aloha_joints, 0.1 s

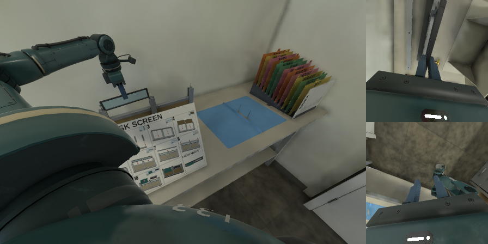R joints 98 95 -78 133 -76 106 114, 276 -371 290, 0 0 -100, -96 -28 0, 34. L joints 56 103 -55 90 99 -88 -32, 319 605 254, 7 -2 -100, -37 -93 0, 8. Torso joints 415. Base. Head 41 42. Camera 92 55 569, 56 49 -67, 66 -76 0
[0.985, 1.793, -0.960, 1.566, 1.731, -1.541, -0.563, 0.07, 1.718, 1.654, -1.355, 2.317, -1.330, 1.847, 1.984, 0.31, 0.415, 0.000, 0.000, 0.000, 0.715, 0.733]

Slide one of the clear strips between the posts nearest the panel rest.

[0.978, 1.792, -0.968, 1.572, 1.724, -1.529, -0.558, 0.05, 1.718, 1.654, -1.355, 2.317, -1.330, 1.847, 1.984, 0.31, 0.415, 0.000, 0.000, 0.000, 0.714, 0.733]
